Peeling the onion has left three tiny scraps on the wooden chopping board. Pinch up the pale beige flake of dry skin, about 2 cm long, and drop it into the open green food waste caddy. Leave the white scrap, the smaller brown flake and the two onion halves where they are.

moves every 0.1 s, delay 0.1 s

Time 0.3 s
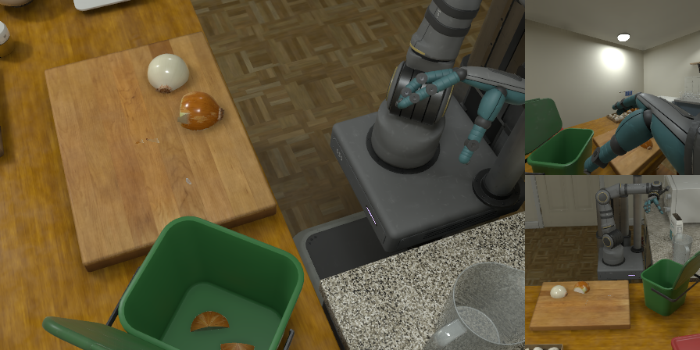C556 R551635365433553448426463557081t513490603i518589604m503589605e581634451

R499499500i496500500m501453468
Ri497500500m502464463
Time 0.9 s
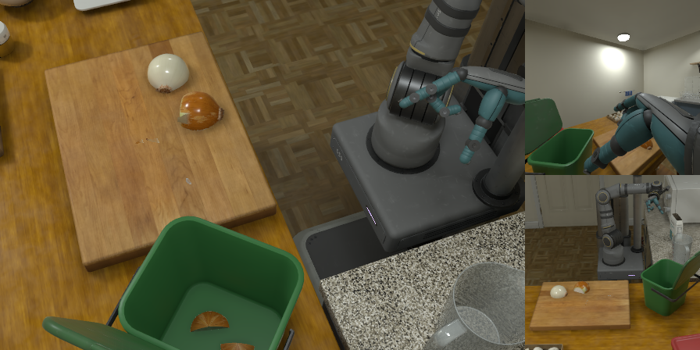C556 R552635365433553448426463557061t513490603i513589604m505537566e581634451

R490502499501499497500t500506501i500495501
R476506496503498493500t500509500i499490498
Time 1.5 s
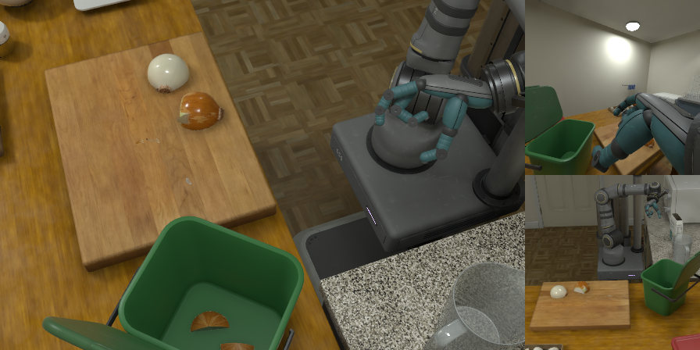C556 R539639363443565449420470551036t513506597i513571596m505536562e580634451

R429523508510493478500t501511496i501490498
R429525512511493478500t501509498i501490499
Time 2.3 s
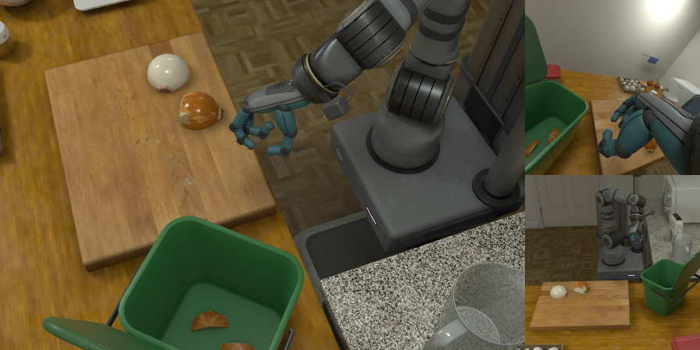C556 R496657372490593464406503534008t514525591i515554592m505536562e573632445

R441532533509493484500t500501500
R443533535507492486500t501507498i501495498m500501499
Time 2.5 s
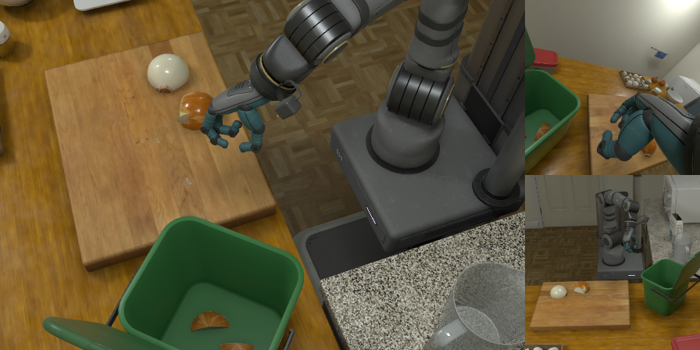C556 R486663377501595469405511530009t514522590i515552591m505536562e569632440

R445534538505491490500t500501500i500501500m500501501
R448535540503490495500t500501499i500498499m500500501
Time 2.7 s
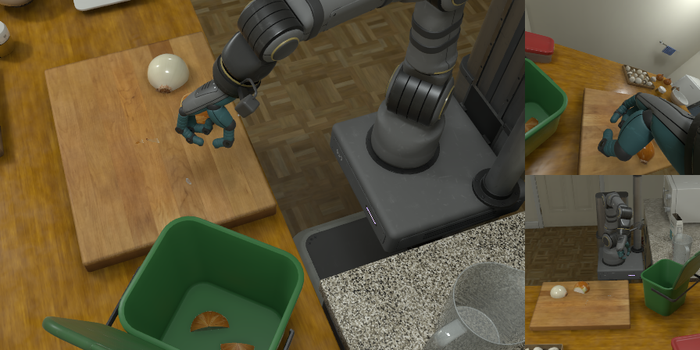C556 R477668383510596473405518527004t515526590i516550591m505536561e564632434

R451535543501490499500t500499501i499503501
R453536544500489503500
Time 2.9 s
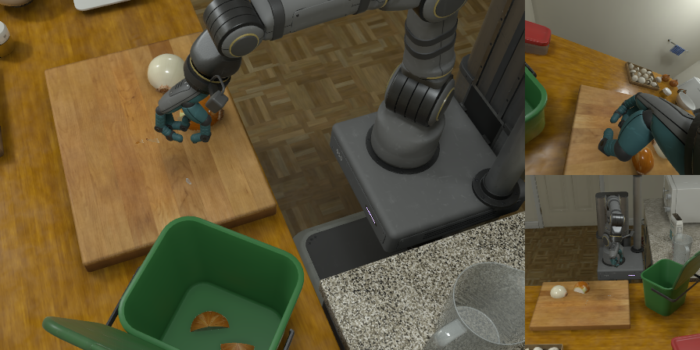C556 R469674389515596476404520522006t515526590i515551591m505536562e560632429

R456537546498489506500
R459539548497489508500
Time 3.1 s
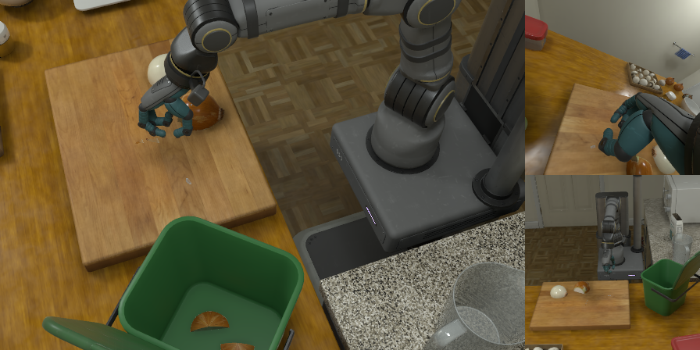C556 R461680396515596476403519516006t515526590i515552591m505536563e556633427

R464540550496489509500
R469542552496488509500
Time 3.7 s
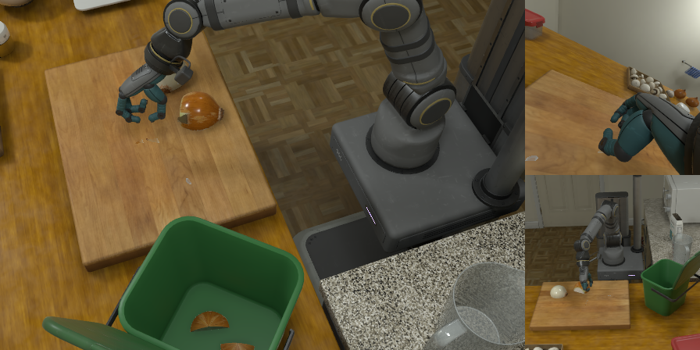C556 R446701420507596472400506495006t515526590i515553591m505536563e545637428

R503521523498495505500
R503512513499497503500
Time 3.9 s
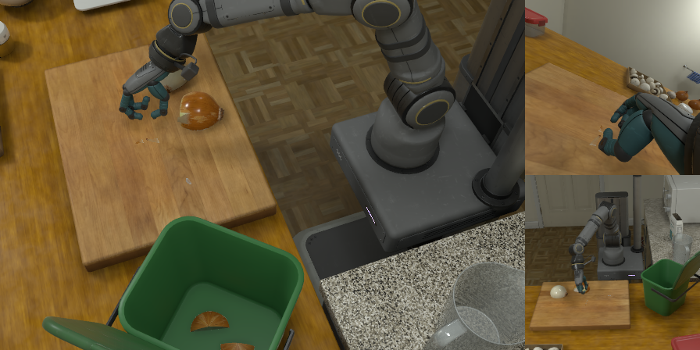C556 R446706426504595470400502491006t515526590i515553591m505536563e543637430

hold
hold
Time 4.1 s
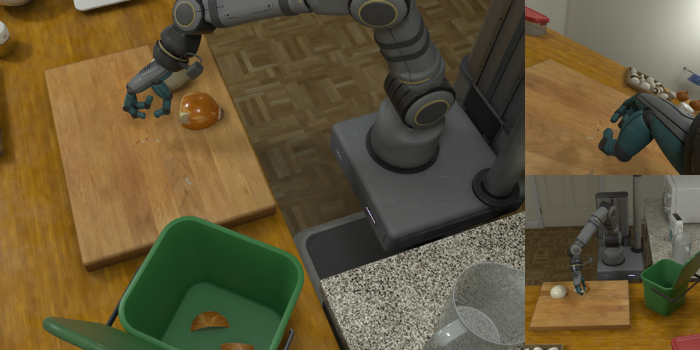C556 R446707428503595470401500489006t515526590i515553591m505536563e542638431

hold
hold
R500508496506502499500
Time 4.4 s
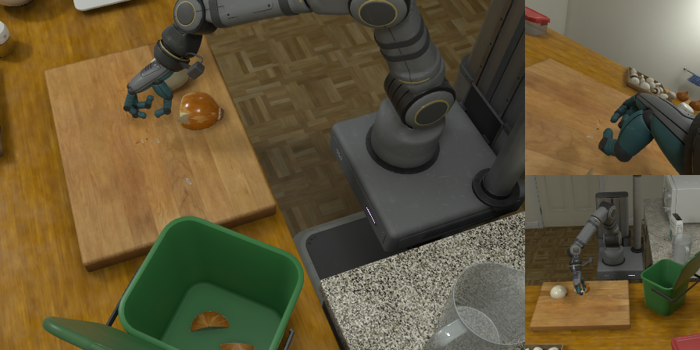C556 R446708428503595469401500489006t515526590i515553591m505536563e542638431

R500516493511505499500
R500522491516507499500
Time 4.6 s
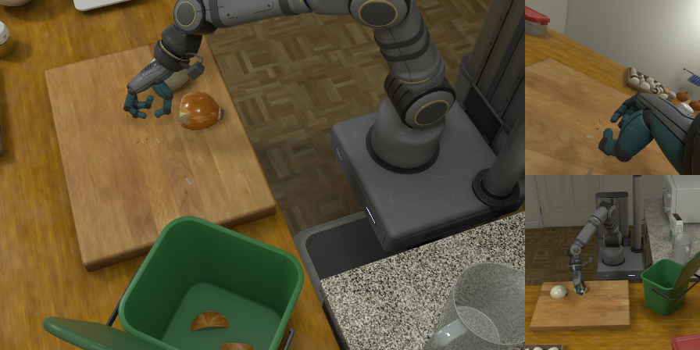C556 R446708428503596471401500489006t515526590i515553591m505536563e542638431

R500523492517507500500
R500521494514506500500
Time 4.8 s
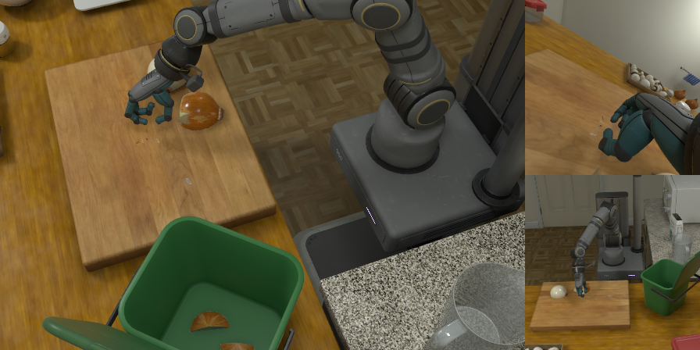C556 R446712427503598478400502493006t515526590i515553591m505536563e543638429

R500519496511504500500
R500516498
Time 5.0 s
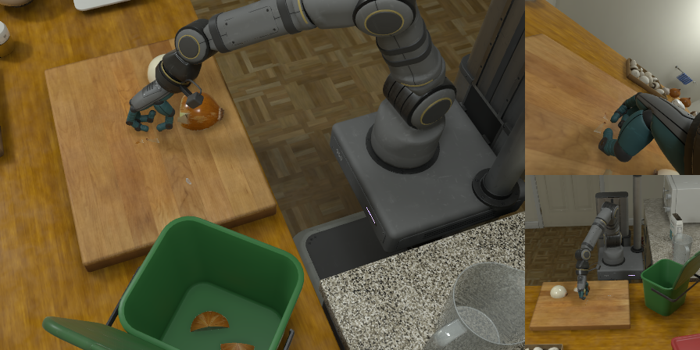C556 R446715426502599487400502497006t515526590i515553591m505536563e543638426

R500512499503501500500
R500507500
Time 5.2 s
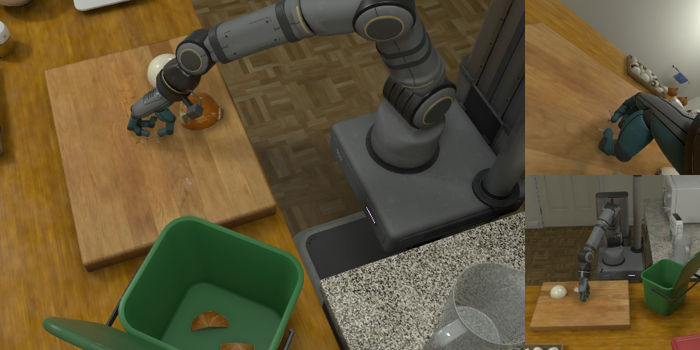C556 R446718425502600492400502499006t515526590i515553591m505536563e542638424

hold
hold
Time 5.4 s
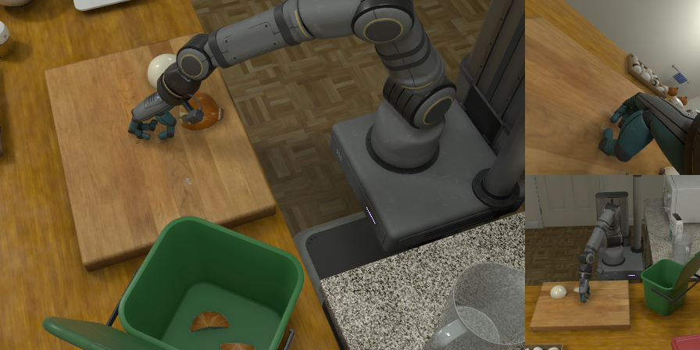C556 R446720425502600493400502499006t515526590i515553591m505536563e542639424

hold
hold
R499498500
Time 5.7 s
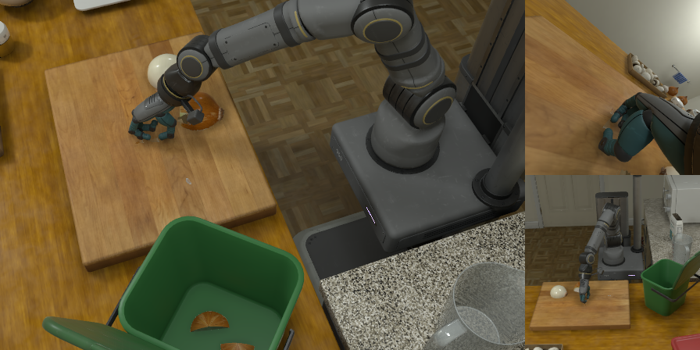C556 R446720425502600493400502499006t515526590i515553591m505536563e542639424

R499497500
R500497499500497500500
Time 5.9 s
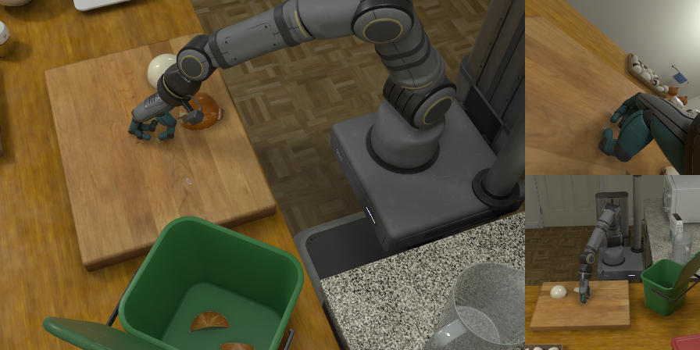C556 R446720425502600493400502499006t515526590i515553591m505536563e542639424

R500498499500494500500
R501500499
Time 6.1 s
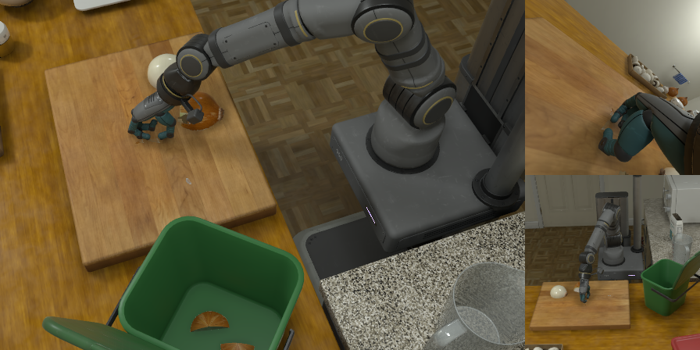C556 R446720425502600493400502498006t515526590i515553591m505536563e542639424

R500502500
R500504500
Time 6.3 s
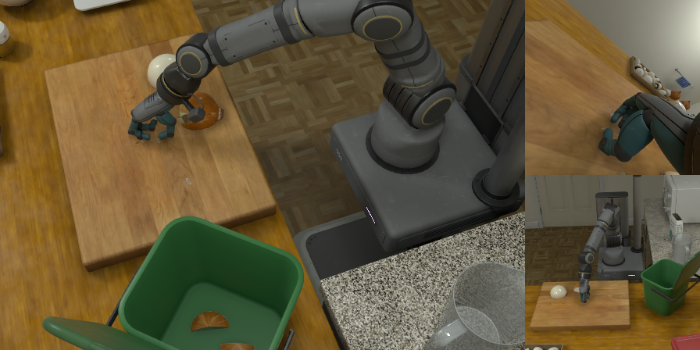C556 R447720425502600493400502494006t515526590i515553591m505536563e542639425

R500504500
hold
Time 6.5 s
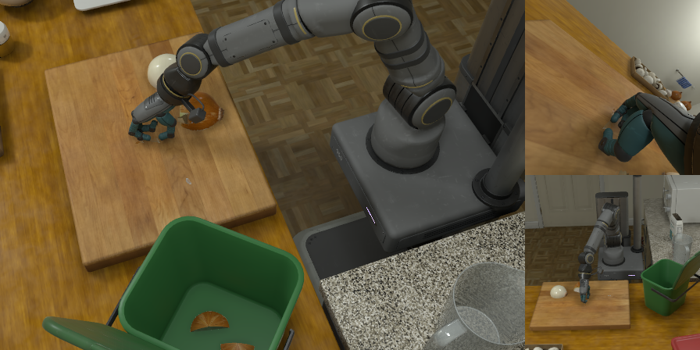C556 R447720425502600493400502494006t515526590i515553591m505536563e541639425

hold
hold
hold
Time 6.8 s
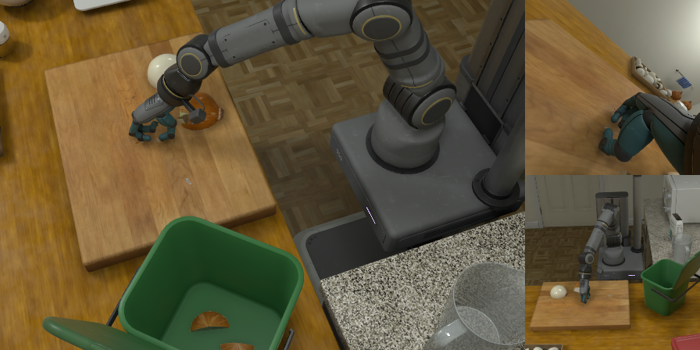C556 R447721425502600493400502494006t515526590i515553591m505536563e541639425

Rt500503500i500498501
R499501500t500506500i501496501
hold
Ri500495500
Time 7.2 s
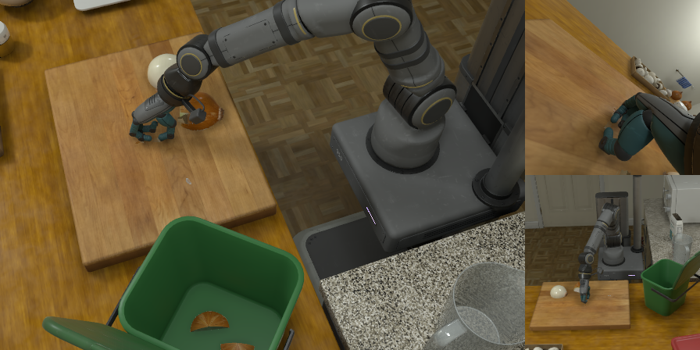C556 R447720425502600493400502494003t515528591i515551592m505536562e541639425

R500502500t500503500i500495500
Rt500503500i500495500
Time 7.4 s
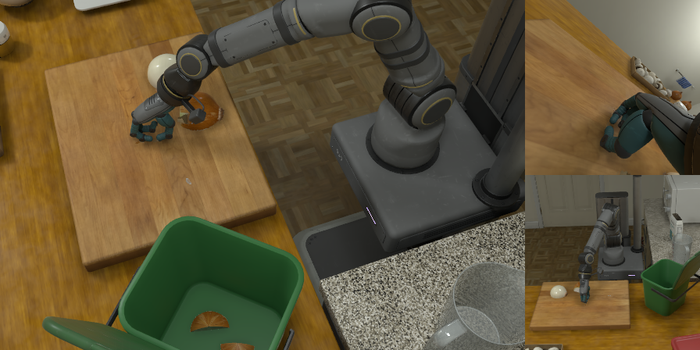C556 R447720425502600493400502494000t515530591i516549592m505536562e541639425

Rt500503500i501495500
Rt500503500i501496500
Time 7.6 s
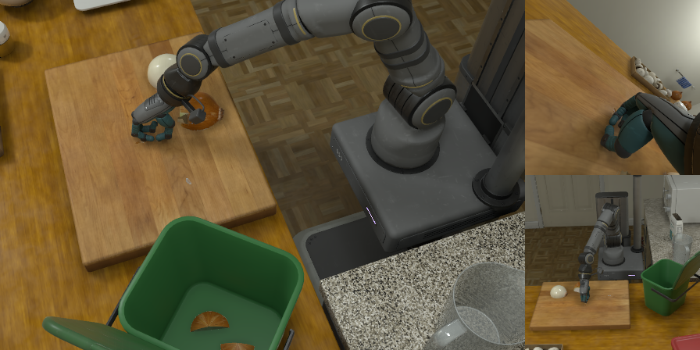C556 R447721425502600493400502494000t515532591i516546591m505536562e541639425

Rt500504500i501496500
Rt500504500i500496499
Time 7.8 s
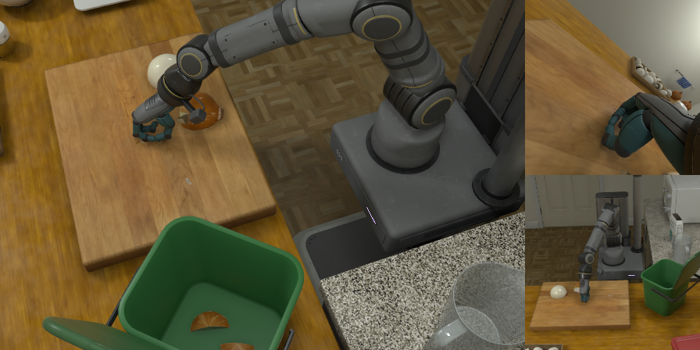C556 R447721425502600493400502494000t515533591i516543591m505536562e541639425

Rt500504500i500496499
Rt500505500
hold
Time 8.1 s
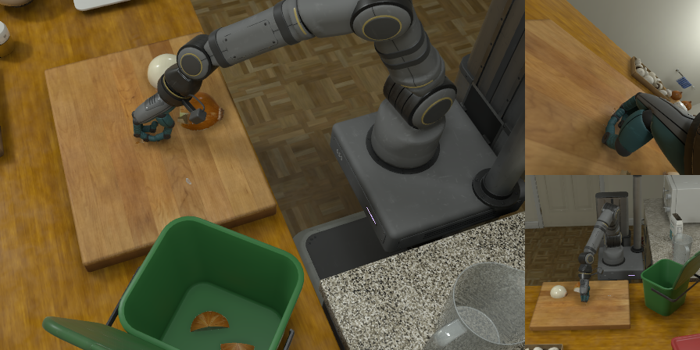C556 R447720425502600493400502494000t514534591i516542592m505536562e541639425

hold
Rt501506499
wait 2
Rt501502498i501497498
Rt501505497i501495497m500500498
Ri501495496m500500497
R499502501t501506497
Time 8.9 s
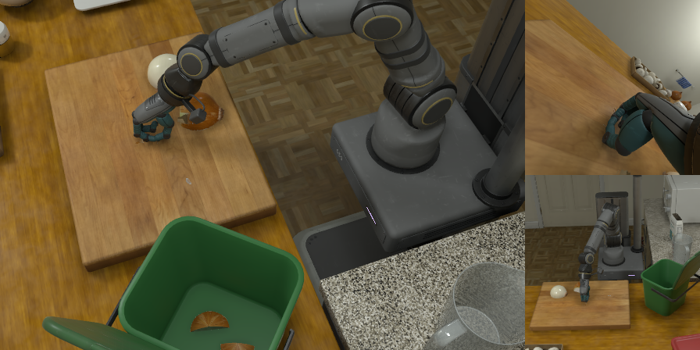C556 R447720425502600493400502494000t514535591i516542592m505536561e541639425

R499499501m500500497
R499496501
R499492500m500500497
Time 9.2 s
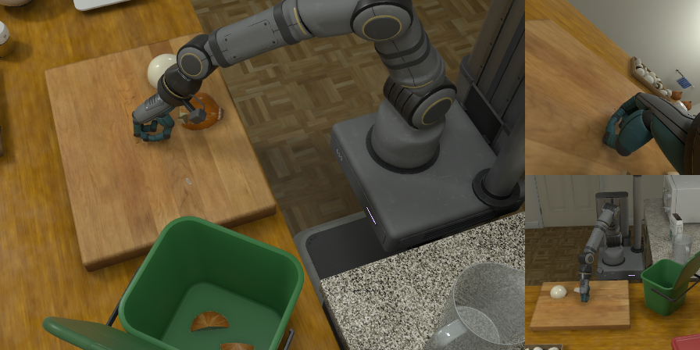C556 R447720425502600493400502494000t514535591i516542592m505536559e541639425

R500488500
R500486500m500500497
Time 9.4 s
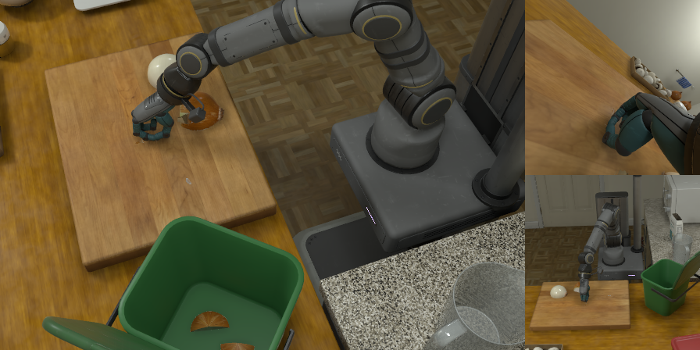C556 R447720425502600493400502494000t514535591i516543592m505536558e542639425

R500485500
R499486501m500501498
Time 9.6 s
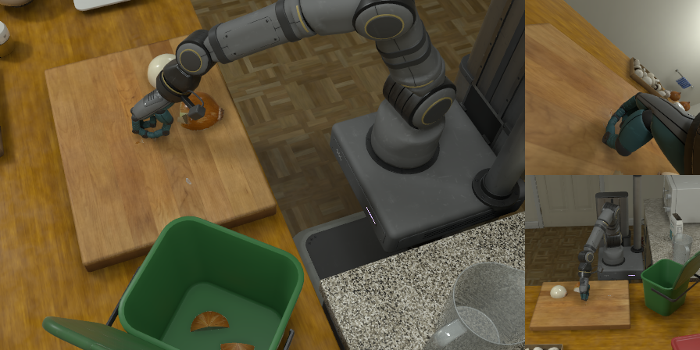C556 R447717425502600493400502494000t514535591i516543592m505536556e543638425

R499488500
R499492500
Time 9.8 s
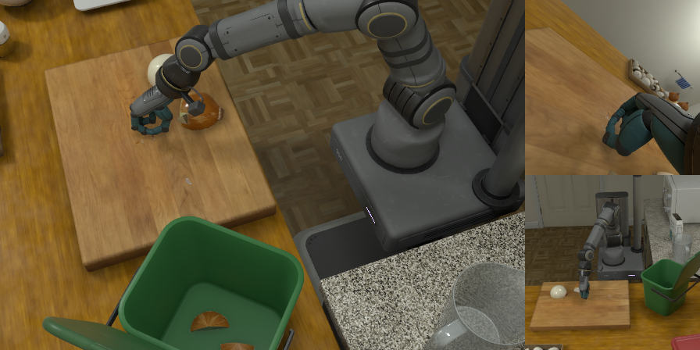C556 R447715425502600493400502494000t514535591i516543592m505537555e543638425

hold
Rt501504498i501497498
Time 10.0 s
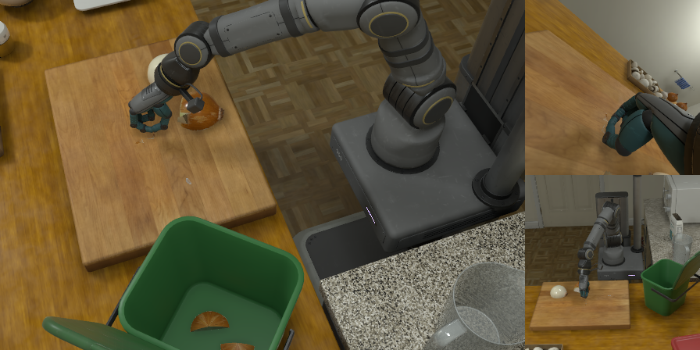C556 R446713425502600493400502494000t514535591i516543592m505537554e544637425

Rt501503498i501498498m500500501
Rm500500502
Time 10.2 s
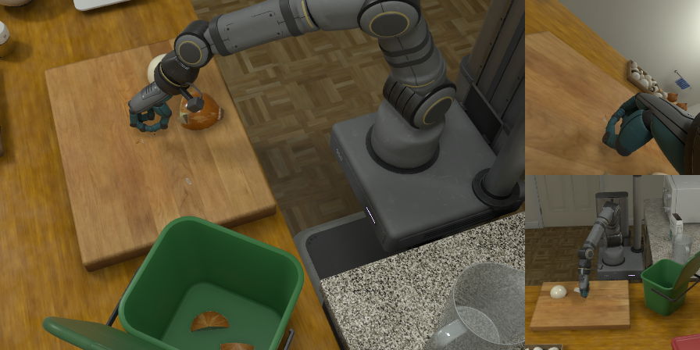C556 R447713425502600493400502494000t514535591i516543592m505537554e544637425

hold
Ri500498499
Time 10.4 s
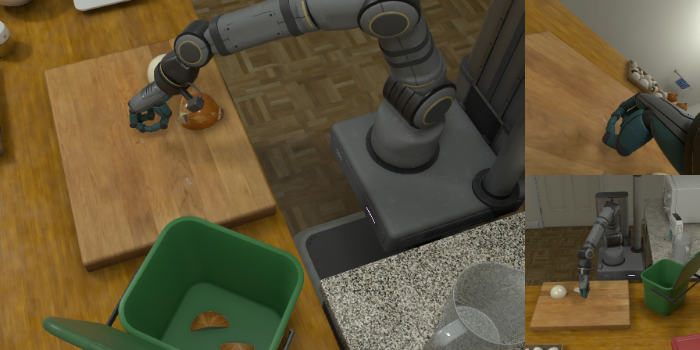C556 R447713425502600493400502494000t514535591i517543591m505537555e544637425

Rt500502499m500500501
hold
R500499501
R499498506496502500500t500499499i500501499m500499502
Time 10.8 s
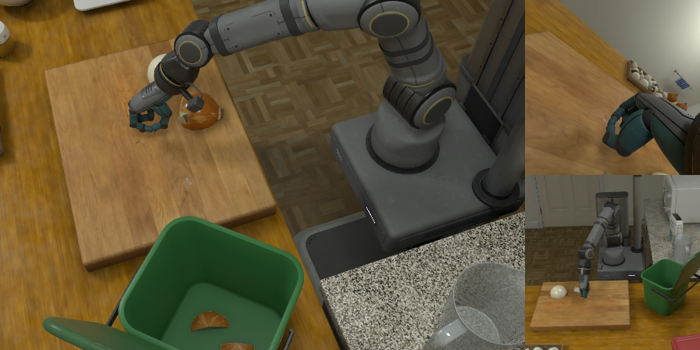C556 R447713425502600493400502494000t514535591i516543592m505537557e544637425

R499496512492505501500t500494499i499507500m500499504
R498494519487508501500t500490500i499511501m500500505
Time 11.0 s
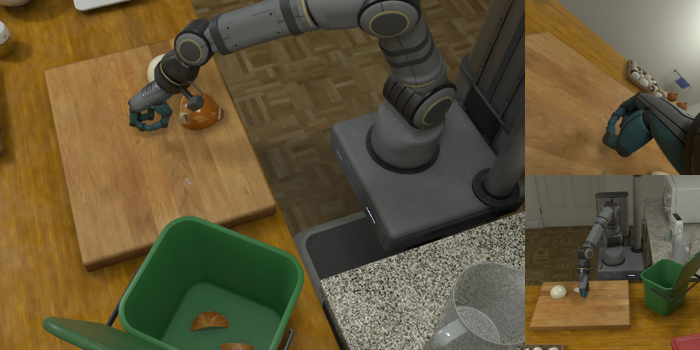C556 R446713426502600491400502495000t514534590i516544591m505537558e544637426

R498494522485509502500i499510501
R497495522485509502500i499505500m500500502
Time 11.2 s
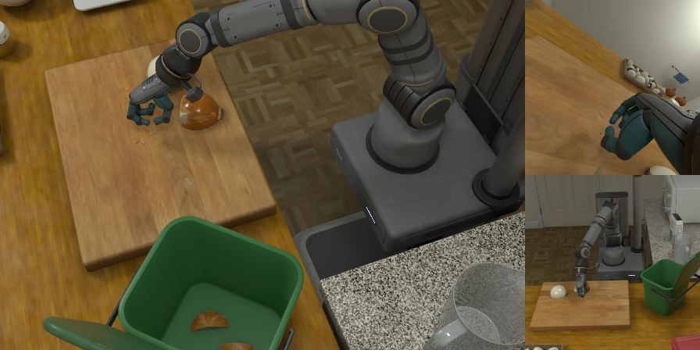C556 R446711430500598481400501501006t514527590i515553592m505537561e544637428

R498497520487509501500
R498498515491506501500
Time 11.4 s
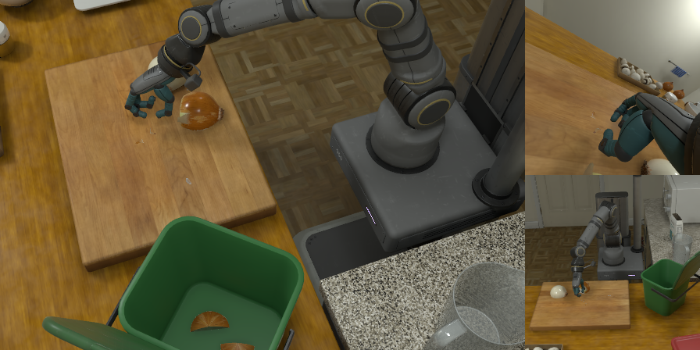C556 R446711432499597475400500505008t514525590i515554592m505537562e544637430

Rt501500500i500499500
R499500503498501500500
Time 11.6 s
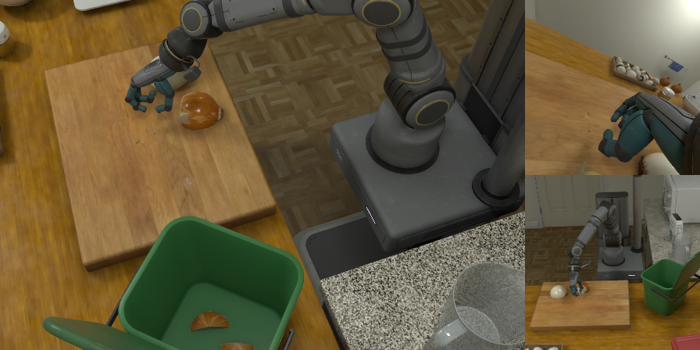C556 R445710434497595470400500508008t514525591i515554592m505536562e543637431

Rt500501500
Rt500501500
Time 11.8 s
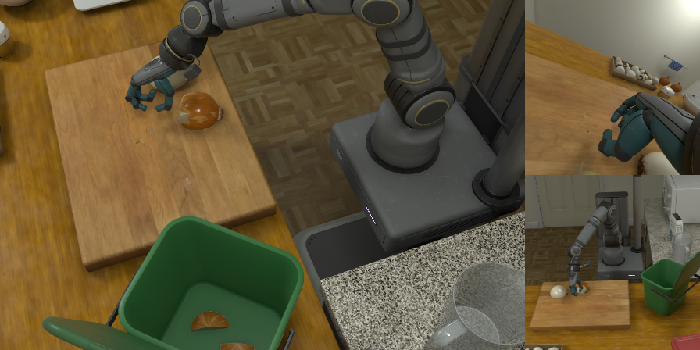C556 R445711434497595469400500509008t515525590i515554592m505536562e543637431

hold
R499503498502503500500
R496508493508507499500
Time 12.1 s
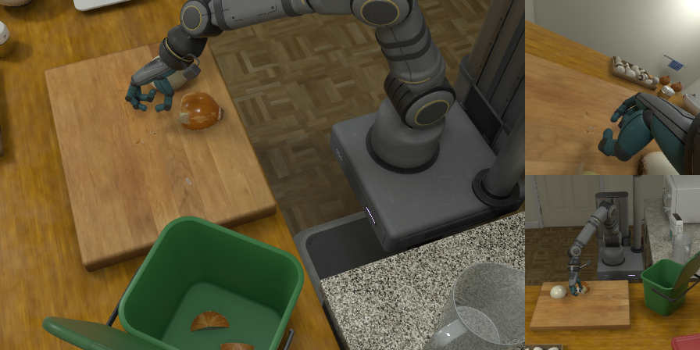C556 R445711435497595469400500509007t515525590i515554592m505536562e543637431

R494513488513512499500
R493517486516515499500
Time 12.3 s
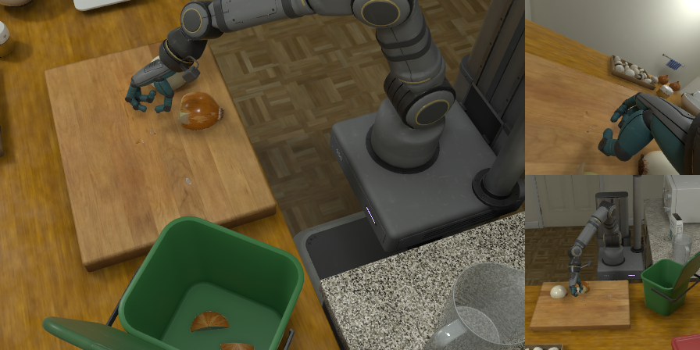C556 R445712434497596472401500512007t515525590i515554592m505536562e543637430

R493517487516515500500
R495517491514512500500
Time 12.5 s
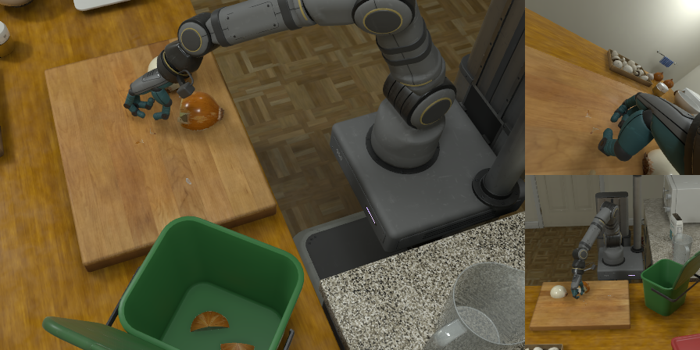C556 R444714432496598481402500520007t515525590i515554592m505536562e543638426

R496514494510509500500
R498512497
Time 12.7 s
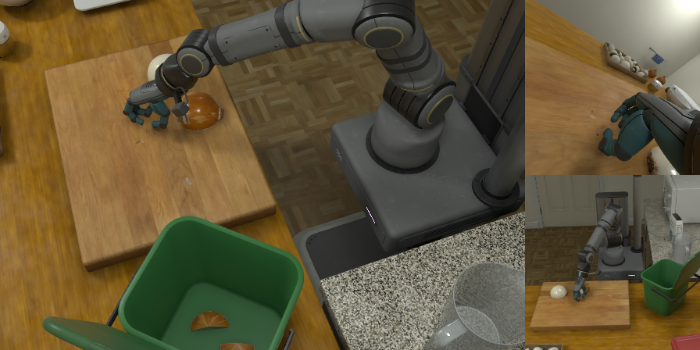C556 R443717430495599490404498527007t515526590i515554592m505536562e542640420

R499509499
hold
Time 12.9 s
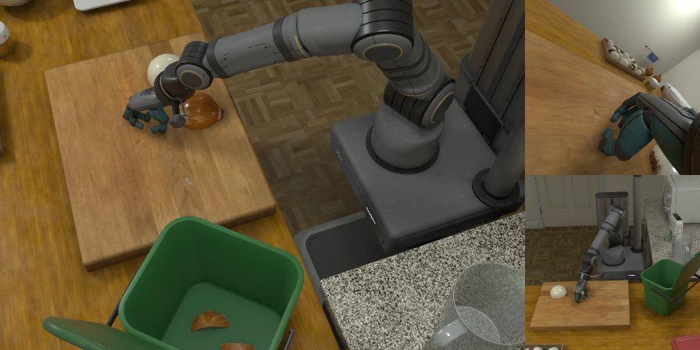C556 R443719430494600494405497531007t515526590i515554592m505536562e541641416

hold
hold
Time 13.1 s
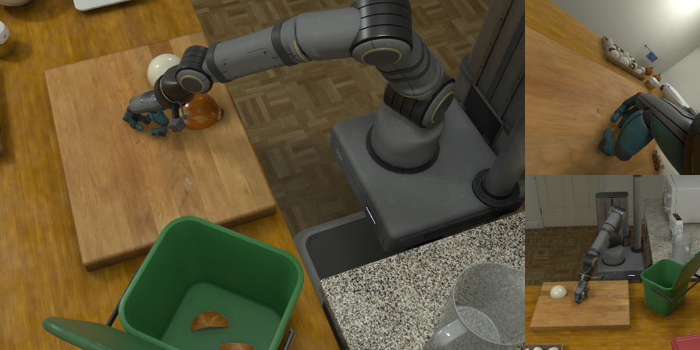C556 R442721430494600494405496531007t515526590i515554592m505536562e541642415

Ri500498499
R499502501500500499500t500503499i500496498m500500498
Rm500500497
